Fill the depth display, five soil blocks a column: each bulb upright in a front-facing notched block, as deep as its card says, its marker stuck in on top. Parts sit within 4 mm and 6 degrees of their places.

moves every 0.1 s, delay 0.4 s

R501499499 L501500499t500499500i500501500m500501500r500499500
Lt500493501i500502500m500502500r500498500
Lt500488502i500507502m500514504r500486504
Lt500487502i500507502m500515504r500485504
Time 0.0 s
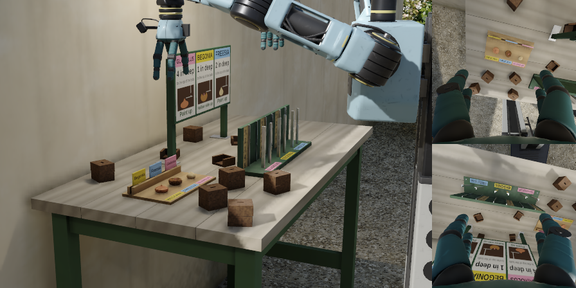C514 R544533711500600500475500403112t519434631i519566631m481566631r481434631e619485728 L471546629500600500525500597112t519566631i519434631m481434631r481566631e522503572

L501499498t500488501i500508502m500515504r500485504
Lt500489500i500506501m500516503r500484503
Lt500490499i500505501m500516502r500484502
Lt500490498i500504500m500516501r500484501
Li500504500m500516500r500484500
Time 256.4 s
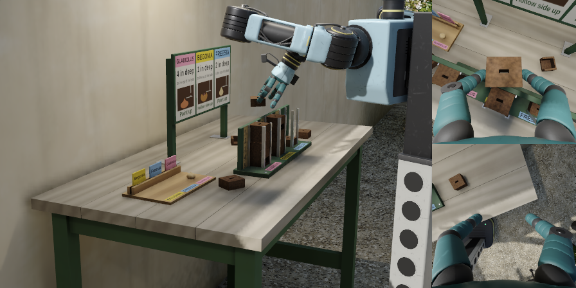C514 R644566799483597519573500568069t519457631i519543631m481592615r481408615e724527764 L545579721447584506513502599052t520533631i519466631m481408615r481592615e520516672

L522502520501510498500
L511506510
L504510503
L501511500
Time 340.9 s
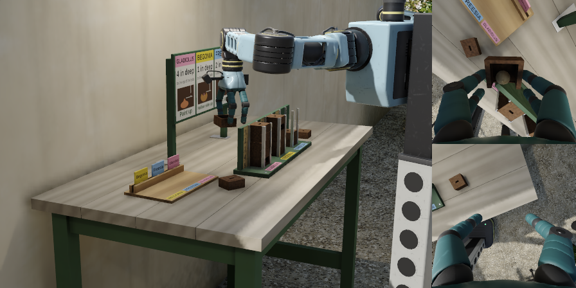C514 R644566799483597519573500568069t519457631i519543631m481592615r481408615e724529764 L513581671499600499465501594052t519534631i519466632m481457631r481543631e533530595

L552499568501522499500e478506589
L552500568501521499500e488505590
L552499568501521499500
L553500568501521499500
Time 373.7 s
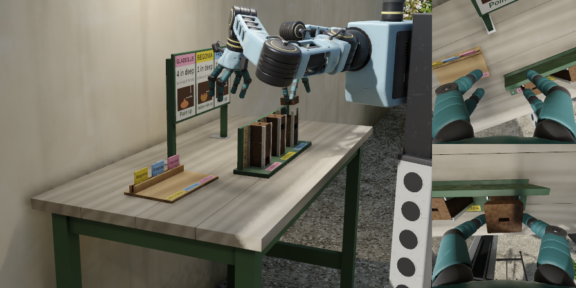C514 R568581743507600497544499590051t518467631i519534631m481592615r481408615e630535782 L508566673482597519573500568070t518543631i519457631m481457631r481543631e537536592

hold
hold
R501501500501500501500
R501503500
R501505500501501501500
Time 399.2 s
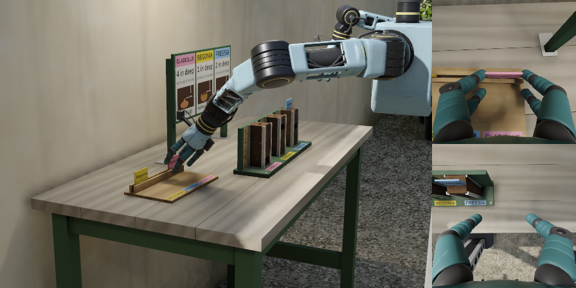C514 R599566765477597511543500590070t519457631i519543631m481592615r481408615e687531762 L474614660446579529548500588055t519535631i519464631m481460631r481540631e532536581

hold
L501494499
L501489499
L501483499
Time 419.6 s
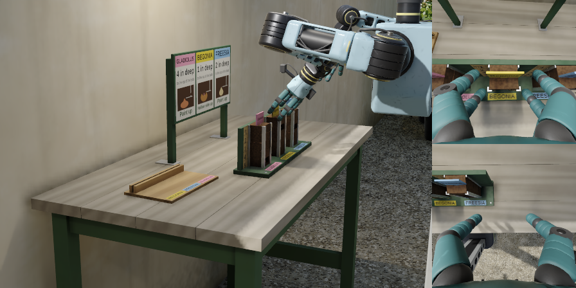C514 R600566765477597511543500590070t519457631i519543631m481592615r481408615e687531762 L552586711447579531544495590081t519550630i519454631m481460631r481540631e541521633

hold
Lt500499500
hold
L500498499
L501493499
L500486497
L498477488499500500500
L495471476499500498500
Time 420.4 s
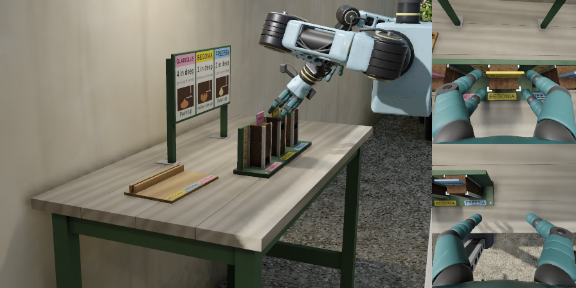C514 R600566765477597511543500590070t519457631i519543631m481592615r481408615e687531762 L552586711447579531544495590070t518543631i519457631m481460631r481540631e541521633

L489471456498499496500e486481458
L484474438497499495500
L480477426495499494500
L479478421495499493500
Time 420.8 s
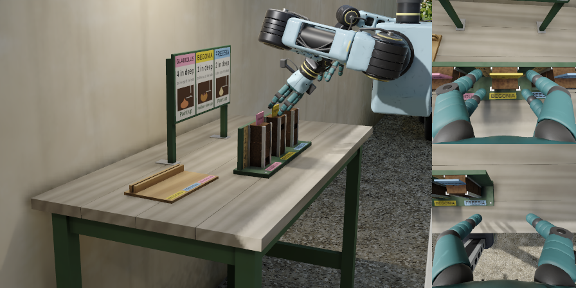C514 R600566765477597511543500590070t519457631i519543631m481592615r481408615e687531762 L552579708447579530544495589070t518543631i519457631m481460631r481540631e540517629

L479478421495499493500
L479479421495499493500
L480482420494499493500
L479486419494499493500e526513410
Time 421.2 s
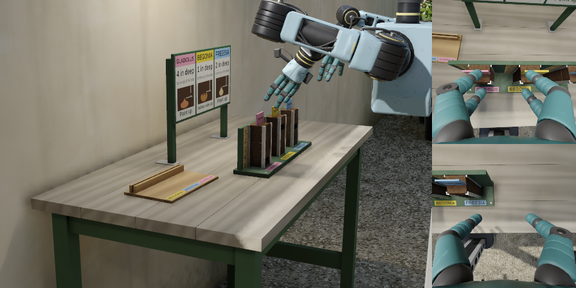C514 R599566765476597511543500590070t519457631i519543631m481592615r481408615e687531762 L546572689452583528544496590070t518543631i519457631m481460631r481540631e535513612

L479491418494499493500e536520413
L479495418495499493500e546526419
L479499418495499493500
L479502418494499493500
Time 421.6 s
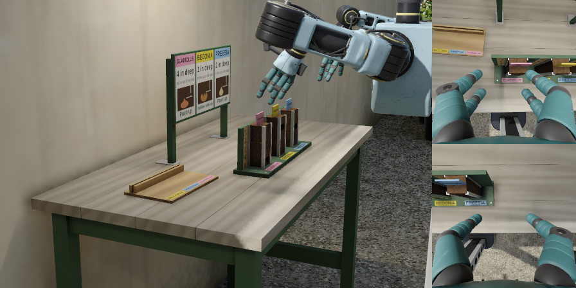C514 R600566765476597511543500590070t519457631i519543631m481592615r481408615e687531762 L539565662459588523543496590070t518543631i519457631m481460631r481540631e535514580

L479505418494499493500
L480505420494499493500
L482505428495499494500
L485504438495499495500
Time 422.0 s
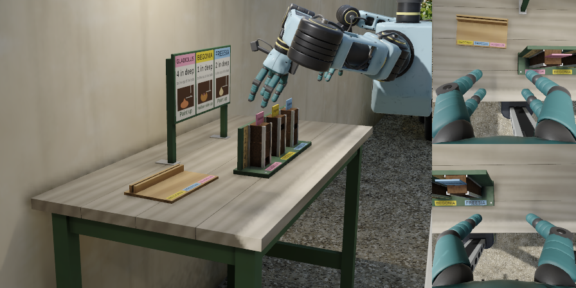C514 R600566764476597511543500590070t519457631i519543631m481592615r481408615e687531762 L530563630467593518543498590070t518543631i519457631m481460631r481540631e555526545

L489503454496499496500e524514491
L493502469
L496501483
hold
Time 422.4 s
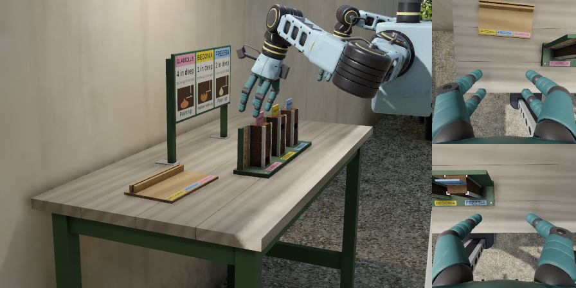C514 R599566764477597511543500590070t519457631i519543631m481592615r481408615e687531762 L524565607473595514542499591070t518543631i519457631m481460631r481540631e570533535

hold
L501500499
hold
hold
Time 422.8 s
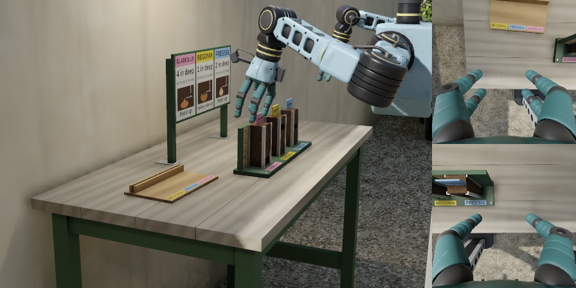C514 R599566764477597511543500590070t519457631i519543631m481592615r481408615e686531762 L521565597476596511542500591070t518543631i519457631m481460631r481540631e577537532

hold
hold
L501500500
hold
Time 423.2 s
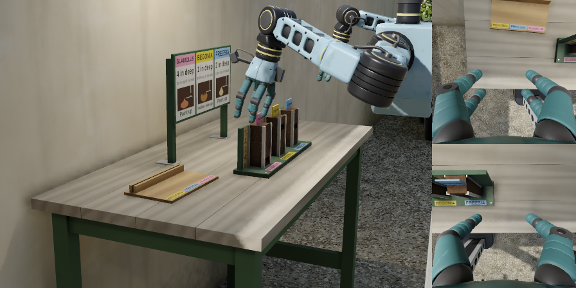C514 R599566764477597511543500590070t519457631i519543631m481592615r481408615e686531762 L521566597476596511542500591070t518543631i519457631m481460631r481540631e577537532

hold
hold
hold
hold
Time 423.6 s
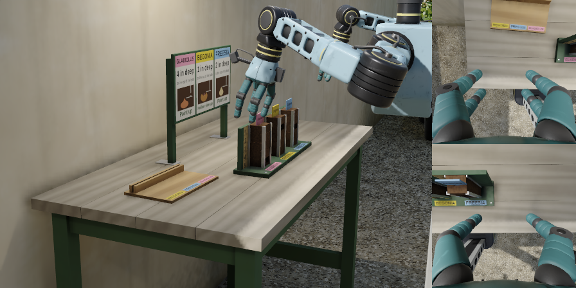C514 R599566764477597511543500590070t519457631i519543631m481592615r481408615e686531762 L521566597476596511542500591070t518543631i519457631m481460631r481540631e577537532

done
